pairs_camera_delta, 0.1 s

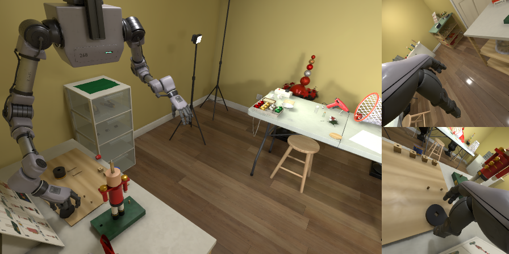R -548 346 1003, -5 85 52, 96 -11 27, 72, tips 15 4 124, 24 90 125, 5 90 125, -11 40 67, -27 38 60. L -66 -47 1351, 8 85 52, -64 -36 68, 96, tips 15 12 123, 26 -105 124, 5 -106 125, -16 -106 122, -40 -102 103. Base. Camera 898, 7 -85 -51

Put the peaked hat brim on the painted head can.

R: position x=-3 y=+14 z=+15 rotation rx=-0.1 ry=-0.1 rz=+0.0 grip=+1 thumb thumb_x=+0 thumb_y=+0 thumb_z=+0 index index_x=+0 index_y=+0 index_z=+0 middle middle_x=+0 middle_y=+0 middle_z=+0 ring ring_x=+0 ring_y=+0 ring_z=+0 little little_x=+0 little_y=+0 little_z=+0 | L: position x=+0 y=+0 z=+0 | base forward=+0 left=+0 turn_left=+0.0
